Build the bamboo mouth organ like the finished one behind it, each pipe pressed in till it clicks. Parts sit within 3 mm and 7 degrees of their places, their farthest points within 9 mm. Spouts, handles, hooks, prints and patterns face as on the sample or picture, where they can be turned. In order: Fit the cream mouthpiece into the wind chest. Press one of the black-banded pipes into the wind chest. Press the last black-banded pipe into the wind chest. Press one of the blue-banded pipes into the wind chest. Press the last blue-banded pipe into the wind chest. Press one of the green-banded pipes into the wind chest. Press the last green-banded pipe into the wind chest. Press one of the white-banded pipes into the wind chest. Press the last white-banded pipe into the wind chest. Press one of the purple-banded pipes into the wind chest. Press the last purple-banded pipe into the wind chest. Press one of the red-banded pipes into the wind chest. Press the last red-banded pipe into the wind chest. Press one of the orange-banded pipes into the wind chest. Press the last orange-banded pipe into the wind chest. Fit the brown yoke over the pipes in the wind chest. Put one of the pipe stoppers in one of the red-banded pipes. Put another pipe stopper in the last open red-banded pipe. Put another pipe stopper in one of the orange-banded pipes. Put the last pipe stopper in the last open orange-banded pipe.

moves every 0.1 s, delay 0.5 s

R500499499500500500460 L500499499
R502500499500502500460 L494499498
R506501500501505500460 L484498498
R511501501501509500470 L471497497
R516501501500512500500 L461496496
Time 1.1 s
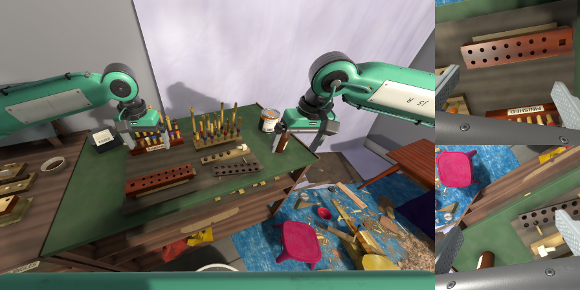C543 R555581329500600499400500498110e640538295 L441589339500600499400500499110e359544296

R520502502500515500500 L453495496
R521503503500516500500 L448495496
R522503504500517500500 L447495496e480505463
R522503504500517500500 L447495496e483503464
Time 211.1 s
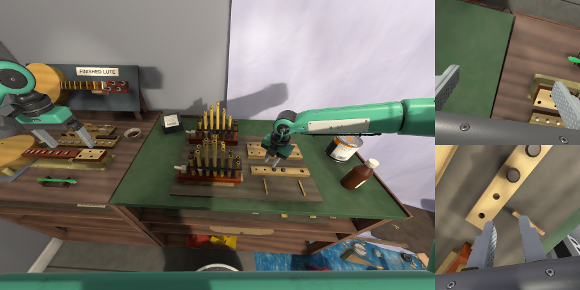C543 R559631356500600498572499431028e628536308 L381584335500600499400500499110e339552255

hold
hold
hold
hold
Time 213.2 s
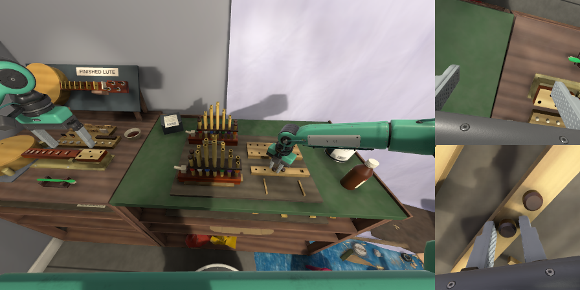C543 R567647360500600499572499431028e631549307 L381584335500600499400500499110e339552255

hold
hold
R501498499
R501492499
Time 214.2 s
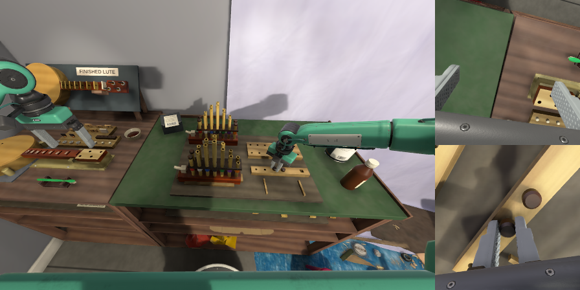C543 R567645360500600499572499430019e632548307 L381584335500600499400500499110e339552255

R462464495500501500500
R462465495500502500500
R463467495
R466472496500501501500
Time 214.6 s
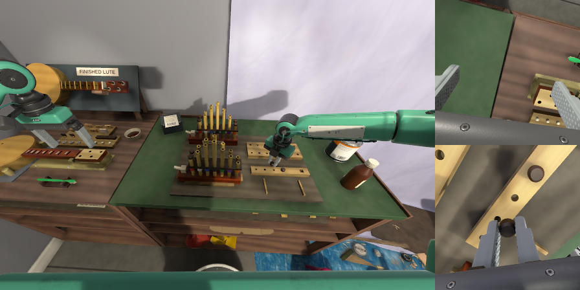C543 R560633359500600499572499430019e630544308 L381584335500600499400500499110e339552255

R468477496500501501500
R467483496500501500500
R466489496500501500500e472490514
R471498497
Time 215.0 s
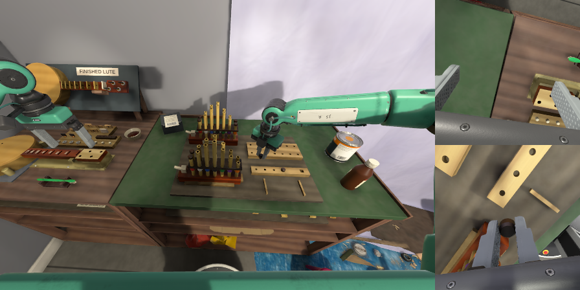C543 R543618357501600499570499429019e622535313 L381584335500600499400500499110e339552255

R479505498
R489510498
R497512498
R501508498
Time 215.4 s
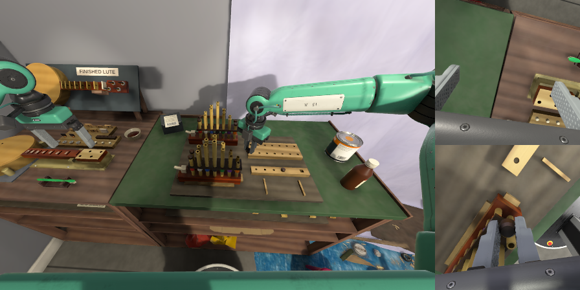C543 R528609356501600499569499428019e612530318 L381584335500600499400500499110e339552255

hold
R501499499
hold
hold
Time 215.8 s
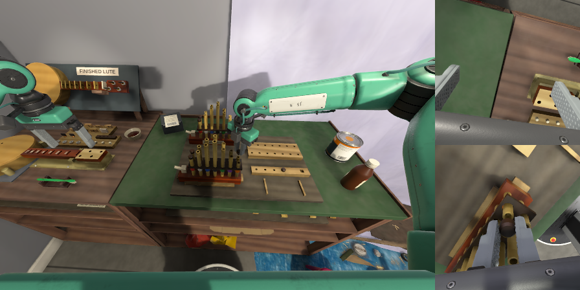C543 R520612355501600499569499428019e604529322 L382584335500600499400500499110e340552255

R501501499
R501502499
R501503499
R501503499
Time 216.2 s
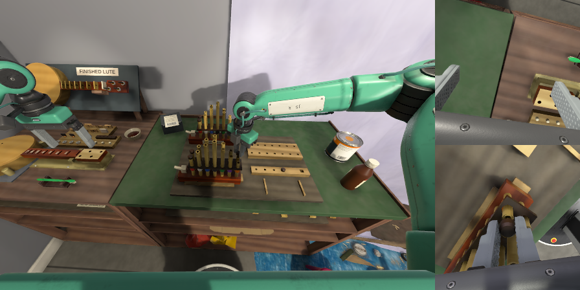C543 R520613355500600499569499428019e603530323 L382584335500600499400500499110e340552255

R501503499
R501504499
hold
R501501499
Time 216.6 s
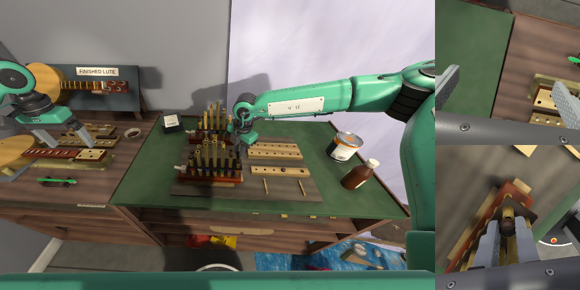C543 R520614355500600499569499428019e603531323 L382584335500600499400500499110e339552255

hold
hold
R501502499
R501505499
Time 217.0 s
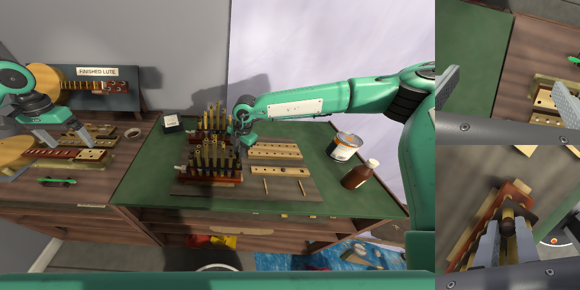C543 R520616355500600499569499428019e603532324 L382584335500600499400500499110e339552255

R501508499
R501509499
R501510499
R501512499
R501513499
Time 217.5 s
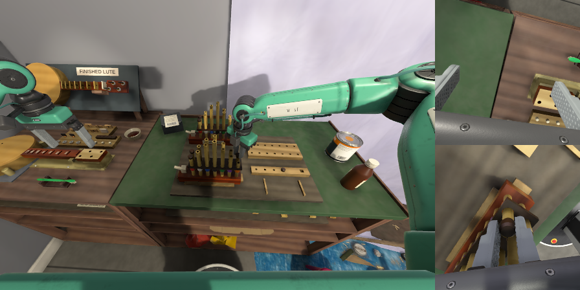C543 R520616355500600499569499428019e603532324 L382584335500600499400500499110e339552256

R501512499
R501507499
R501503499
R501502499
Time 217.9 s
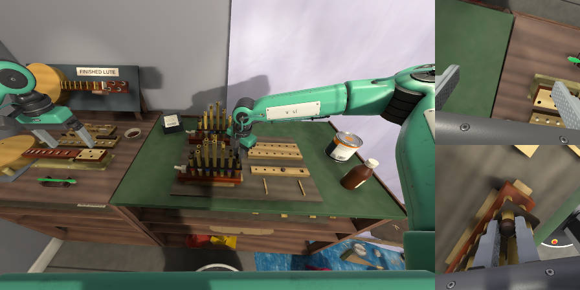C543 R520618356500600499569499428019e603533325 L382584335500600499400500499110e339552256

hold
R501502498
hold
R501502499500501500510
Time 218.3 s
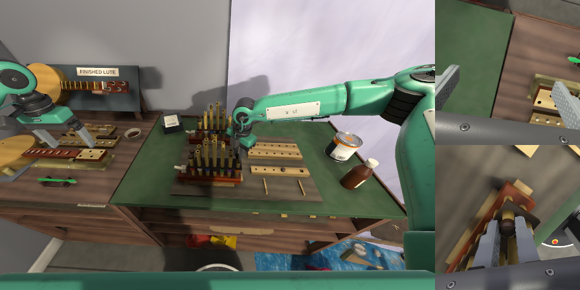C543 R520618356500600499569499428019e603533325 L382584336500600499400500499110e339552256

R501501499
hold
R501498499
R501496498
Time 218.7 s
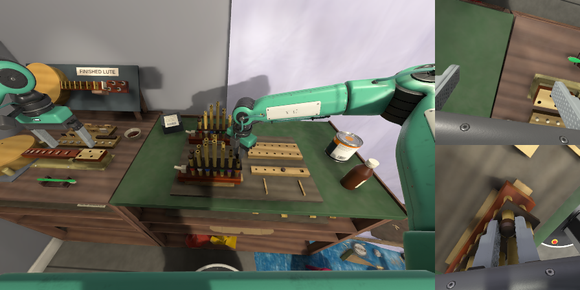C543 R520618355500600499569499428019e603533324 L382584335500600499400500499110e339552256

R502489498
R503483499500499500500
R509483499500497500500
R517488499500495500500
